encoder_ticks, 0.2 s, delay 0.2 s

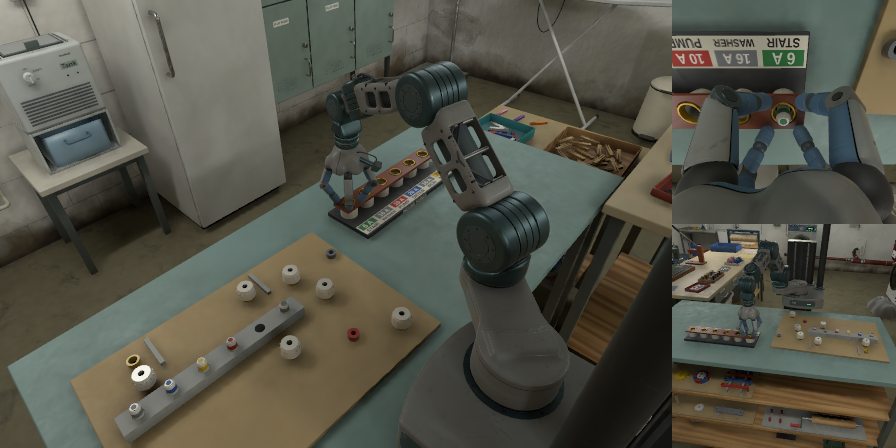R joints 46 -33 40 80 0 60 -57, 628 -217 74, 0 0 -100, 72 70 0, 47, tips 0 -34 157, 33 0 157, 0 32 157, -33 0 157. Torso joints 579. Base. Camera -34 474 771, 56 -54 -64, -72 -69 -4
2566,1670,2505,2956,2048,2730,1405,47,0,-34,157,33,0,157,0,32,157,-33,0,157,579,0,0,2048

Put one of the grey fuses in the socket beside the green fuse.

2577,1655,2491,2944,2048,2756,1408,50,0,-35,157,35,0,157,0,35,157,-35,0,157,578,0,0,2048
